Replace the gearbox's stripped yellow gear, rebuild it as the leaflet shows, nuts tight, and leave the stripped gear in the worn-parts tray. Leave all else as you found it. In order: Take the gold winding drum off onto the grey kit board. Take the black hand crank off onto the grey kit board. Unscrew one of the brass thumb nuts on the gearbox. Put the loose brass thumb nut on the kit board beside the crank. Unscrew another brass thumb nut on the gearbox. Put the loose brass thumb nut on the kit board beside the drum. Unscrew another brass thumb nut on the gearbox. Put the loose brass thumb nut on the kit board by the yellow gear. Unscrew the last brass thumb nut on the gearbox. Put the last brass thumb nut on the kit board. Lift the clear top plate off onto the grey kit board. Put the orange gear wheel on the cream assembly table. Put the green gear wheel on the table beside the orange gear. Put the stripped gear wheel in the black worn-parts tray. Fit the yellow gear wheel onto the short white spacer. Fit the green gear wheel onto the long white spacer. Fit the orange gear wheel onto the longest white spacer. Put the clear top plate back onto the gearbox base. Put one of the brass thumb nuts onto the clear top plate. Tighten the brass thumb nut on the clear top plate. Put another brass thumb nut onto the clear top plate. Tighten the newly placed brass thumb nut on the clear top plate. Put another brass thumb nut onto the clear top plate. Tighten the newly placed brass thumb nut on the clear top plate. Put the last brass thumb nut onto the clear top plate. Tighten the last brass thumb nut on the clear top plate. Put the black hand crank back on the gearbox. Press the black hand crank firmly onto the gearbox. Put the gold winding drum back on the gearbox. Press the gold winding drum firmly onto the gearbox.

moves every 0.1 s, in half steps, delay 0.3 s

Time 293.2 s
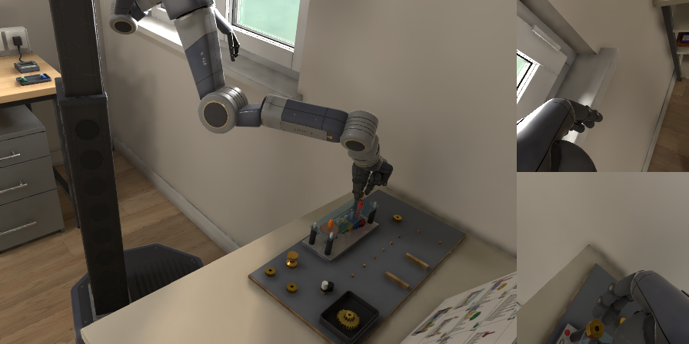C532 R576646470501600500560499580021t514528624i524565625m506564624r491540562l479539556e491597470 L475605599483598499402483492096t515512623i521394624m504394625r487393622l472396602e394588625

R498496501501570502500t501506498i500499499m500499499r500501500l501500500
R498498501498598501500t502512496i499496498m500496498r500500497l501500497
R499496503499604498500
R501494504499602498500t502511497i499495499m500496499r500500497e450518548
R503494503499596498500t502511497r500500497l500500498e471510549
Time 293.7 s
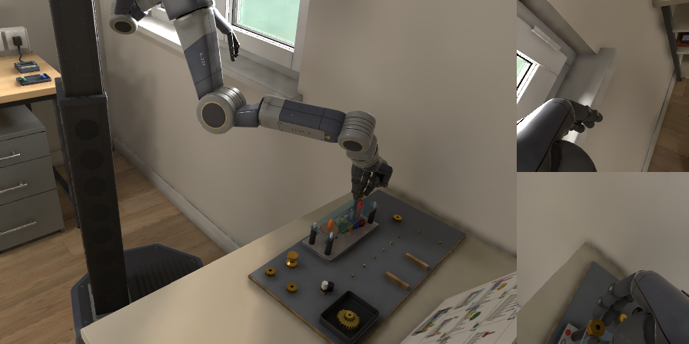C532 R576646469499600501583500556016t514531624i523563624m506562624r490541565l479539559e482602477 L474605599483598499402483493096t515512623i521394624m504394625r487393622l472396602e394588625

R504494501499594498500t503512497l500500498e489504546
R502494499499594498500i500496499m500496499r500500497l500500498e506498545
R502494499497592499500t503512497l500500498e522494547
R501496502497566499500t501505499i500498500m500498500r500500499l500500499
R501500502t500499500i499500500m500501500r500500502l500500501
